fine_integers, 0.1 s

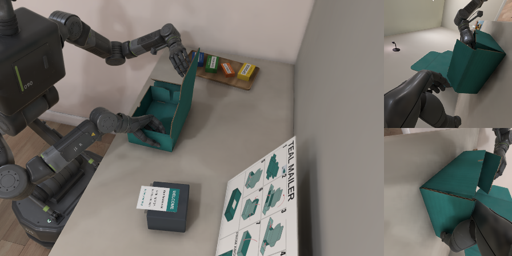R 559 57 833, 78 8 -62, -19 97 -11, 5, tips 15 32 123, 21 52 124, 4 51 125, -13 50 121, -28 51 109. L 490 389 891, 74 -29 -61, -16 80 -58, 66, tips 15 -6 125, 21 -87 125, 4 -87 125, -12 -88 122, -28 -89 109. Base. Camera 978 -587 1674, -29 64 -71, 89 45 4
55938,5695,83312,-2801,22195,-190,480,1474,3187,12324,2124,5205,12447,421,5130,12468,-1266,5007,12105,-2790,5055,10928,48962,38947,89141,-5018,22455,-6326,6575,1509,-620,12463,2115,-8699,12517,391,-8691,12538,-1233,-8801,12151,-2756,-8947,10866,0,0,0

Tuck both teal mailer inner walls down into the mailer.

55953,5578,82349,-2789,22108,-210,0,1683,4631,11913,2028,4512,12139,461,4736,12265,-1201,4881,12057,-2781,5050,10928,49028,38739,89022,-5065,22446,-6411,6593,1478,-660,12379,2116,-8719,12517,392,-8693,12534,-1237,-8781,12150,-2756,-8952,10864,-6,5,3
